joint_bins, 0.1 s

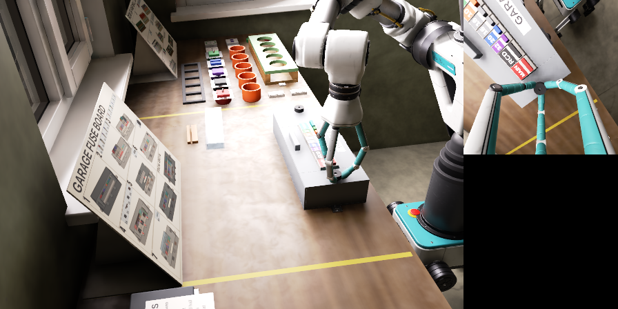R joints 143 -18 -116 59 -43 81 133, 531 281 82, 0 0 -100, -37 93 0, 19, tips 0 -17 198, 13 7 198, -12 9 198. Torso joints 132. Base. Camera 818 1018 666, -6 -83 -56, -99 11 -6

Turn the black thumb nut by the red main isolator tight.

128 128 128 127 128 129 129 91 128 128 128 128 128 128 128 128 128 128 128 128 128
